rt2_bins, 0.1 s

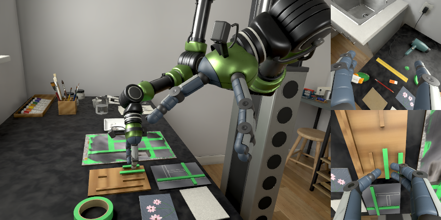R 397 25 54, -1 0 -100, 1 -100 0, 20, tips 0 -19 145, 12 18 147, -12 18 147. L 376 479 367, 58 40 -71, 57 -82 0, 126, tips 0 75 145, 12 -74 147, -12 -74 147. Base. Camera 501 760 486, -26 -92 -29, -96 26 6

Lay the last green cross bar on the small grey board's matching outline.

0 128 128 127 127 127 127 213 128 128 128 128 128 128 128 128 128 128 128 128 128 128 128 0 128 128 128 128 128 128 128 128 128 128 128 128
